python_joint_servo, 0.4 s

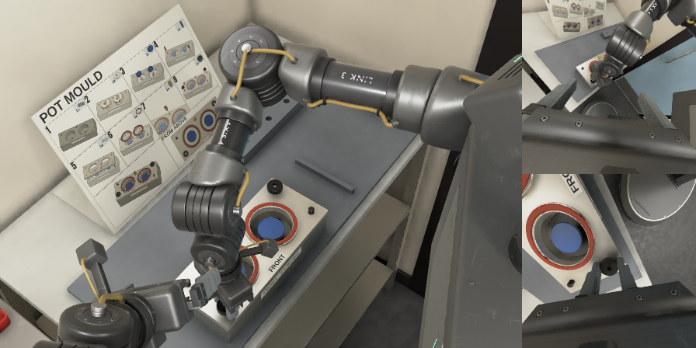R joints 86 15 -111 106 -70 -10 129, 446 -115 920, 0 0 -100, -78 63 0, 29. L joints 88 36 -65 118 -62 16 -66, 459 35 1233, -4 -75 -66, -92 -24 32, 110. Torso joints 840. Base. Camera 223 426 2001, 17 -61 -78, -97 -26 -1
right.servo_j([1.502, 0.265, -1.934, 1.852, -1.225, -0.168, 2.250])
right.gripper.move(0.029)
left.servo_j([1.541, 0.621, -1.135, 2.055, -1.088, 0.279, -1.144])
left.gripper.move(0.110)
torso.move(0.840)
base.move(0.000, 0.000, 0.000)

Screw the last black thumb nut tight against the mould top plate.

right.servo_j([1.466, 0.279, -1.880, 1.844, -1.263, -0.189, 2.848])
right.gripper.move(0.039)
left.servo_j([1.540, 0.622, -1.136, 2.054, -1.088, 0.280, -1.147])
